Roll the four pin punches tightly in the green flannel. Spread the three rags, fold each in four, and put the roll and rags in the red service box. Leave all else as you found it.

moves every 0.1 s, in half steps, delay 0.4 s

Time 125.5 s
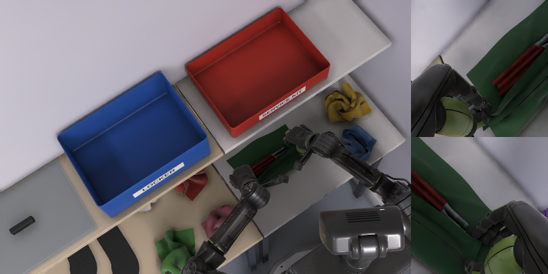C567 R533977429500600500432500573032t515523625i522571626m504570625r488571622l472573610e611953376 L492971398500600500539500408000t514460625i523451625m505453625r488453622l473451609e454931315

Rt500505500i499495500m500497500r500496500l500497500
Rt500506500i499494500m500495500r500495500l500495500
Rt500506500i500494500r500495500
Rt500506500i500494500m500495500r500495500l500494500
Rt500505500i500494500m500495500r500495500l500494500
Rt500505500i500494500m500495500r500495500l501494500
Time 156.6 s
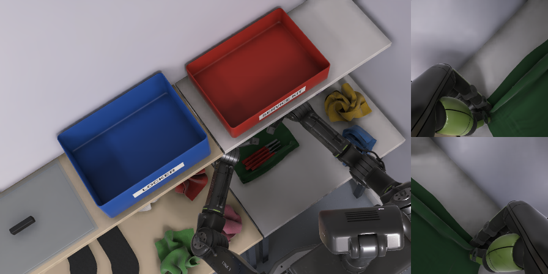C567 R512978461500600500431500572000t514540625i520553626m504552626r487547622l472549609e586942395 L471977434500600500538500407000t515461625i523449626m503453625r488453622l472451609e463923336

R495496504t500480500i499520499m500515501l502514499 L497498505t500519500i499480499m501481500r501489499l501486499
R495498502t500488500i499513498m500507500r501508499l501507499 L500498504t500512500i499483497m501491500r500491500l501493499
R495498502t500497500i500504499l501503500 L500498504t500504500i498489497m501495500r500495500l501496500
R496496503i500499500r500502500 L498498503i500496499m500499500
R496496503 L498498503t500499500i500503501
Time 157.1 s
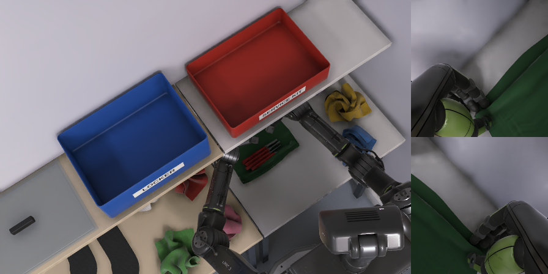C567 R512978462500600500431500572013t515534624i521560627m504563625r487563622l471565610e585941396 L470977435500600500538500407012t515466624i521441626m503438625r487438622l471436610e463923337

R496500503 L498500503t500491499i501501502m500501500r500501500l500501500
R496500503 L498500503t501483496i500505500m500503499
R495500502 L498500503t502475493i500508499m500505499
L499500502t502481494i500509498m500505499r500501500l500501500
R498502499 Lt499515503i500501501m500498501r500499500l500499500
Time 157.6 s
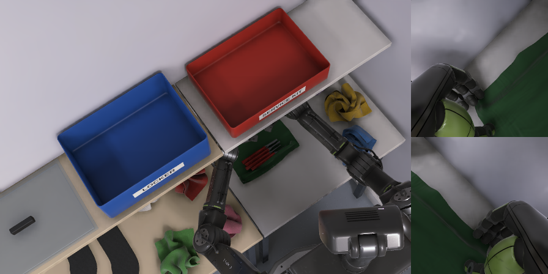C567 R510978463500600500431500572033t515523624i521571625m504570625r488571622l472573610e584940397 L470977437500600500538500407036t515478624i521424624m504428625r487429622l472427610e464922338

Ri501501500 Lm500495502
Li500496502m500494503
L498500499m499495502
Li500498501
hold
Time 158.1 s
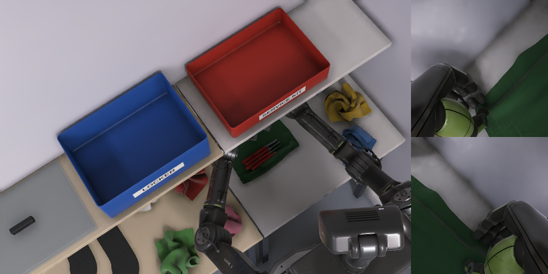C567 R509979464500600500431500572032t515523624i521569625m504570625r488571622l472573610e582939397 L469977438500600500538500407015t516463621i521433624m504433624r487430622l472428610e465922339

L499502497i501499500
R501498498t501504500i500499500m500499500r500494500l500494500 L499498497t500497500i500503499m501500500r500506500l500506500
R501492498t501514497i499493499m500497499e505494507 L499492497t501489498i500507498m501503499
R501482498t502523493i499488497m500494498e512490516 L499484497t500497500i500503500m500501500
R502472497500498500500t502523492i499487496m500493498r500497500l500497499e512488516 L500474496t501490498i500506499m500504499r500503500l501502500
R508470491t501513496i500492498r500497500l500497500e511494509 L504470489t500500501i500499500m500501500
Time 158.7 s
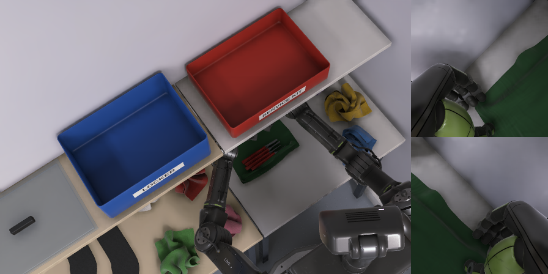C567 R509979464500600500431500572032t515523624i521570625m504570625r488571622l472573610e582939397 L469977438500600500538500407033t515477624i521430626m503429625r487429622l472428610e465922340

R508476486t498483506i501508503m500503502r500503500l500503500 L509476484t499503501i500498500r500498500l500498500
R506488490 L507488488m500500501r500496500l500496500
Li500498501
Rt500493501 Lt500502500
R501498498i500502500 L501498498t500503500i500498500m500498500r500497500l500497500
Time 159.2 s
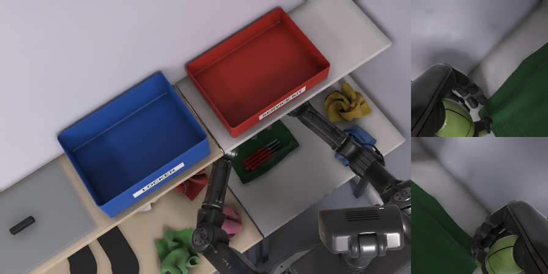C567 R510974463500600500430500572000t517546618i520558623m504563623r488563622l472566609e585938400 L470972437500600500538500407020t516468623i521435624m504432625r487436622l473434610e463920339

R507490488t500496500i500503500m500503500r500503500l500503500 L505490487t500503500i500498500
R516482475t500497500 L513482473500498500500
R531478458m500502500 L524478454
R542480441 L535480437500496500500
R547486432500498500500 L541486427500496500500
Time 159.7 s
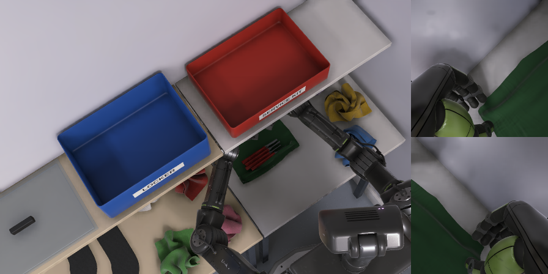C567 R511973462500600500430501572026t515527624i521567625m504568625r488568622l472570609e586938399 L470971436500600500538500407028t515474624i521432625m504431625r487431622l472429610e462921338

R547494428500496500500 L545494424500496500500
R547500428500496500500 L543502423500496500500e488520461
R548506431 L542506425500496500500e491518463
R540512440498498499500 L535510437498496499500e496518470
R529514457 L527514456
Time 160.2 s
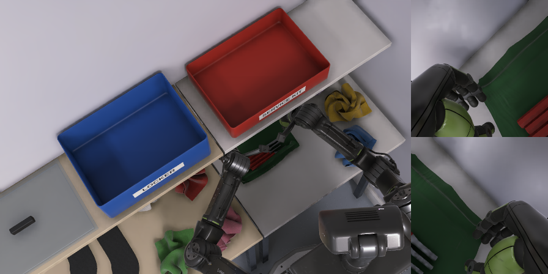C567 R521969448500600500430500571031t515524624i521569625m504570625r488571622l472572609e597944394 L479967421500600500540500409031t515476624i521430625m504430625r487430622l472428610e457925329

R516510475 L516512475500498500500
R505504491
R501500498
hold
Rt500503500i500497500m500498500r500497500l500498500 Lt500497500i500502500m500503500r500503500l500502500
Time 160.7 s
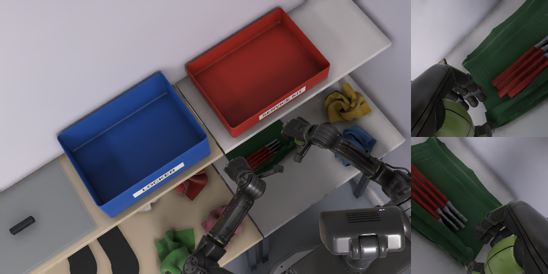C567 R531971434500600500428500570031t515524624i521569625m504570625r488571622l472572609e611950384 L488970405500600500543500410031t515476624i521430625m504430625r487430622l472428610e455930319

R498500499t500505500i500495500m500495500r500495500l500495500 L500500500t501496500m500501500r500505500l500505500
R496504503r500495500 L497504501t500499500i500501500m500501500r500502500l500502500
R494508506t501505499i500497499m500499499 L496508503t500495499i500503499m500502499r500502500l500503500
R496508507t500501500i500499500m500499500 L496510503498500499500t500499500i500501500m500501500
R498508503502498501500t500504499i500497499m500498500 L499510502t500494499i500503500m500502500
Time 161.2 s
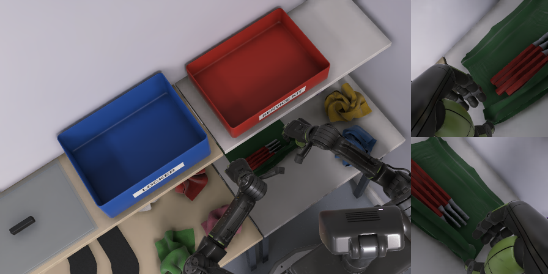C567 R531972433500600500428500570028t515525624i521568626m504569625r488569622l472572609e612950383 L489970404500600500544500410029t515475624i521431625m504431625r487431622l472429610e456931318

R499508502t501510497i499494498m500496499 L499508502t501486496i500507498m500504499
R500510500t500499500i500501500m500499500 L500510500t500501500i500501500m500501500
R498510499t500496501 L499510497t500498500i500502500m500501500r500505500l500505500
R499510497 L499510497t499508503i500497502r500502500l500502500
R499510497 L498510499t500499500i500501500m500501500r500504500l500504500
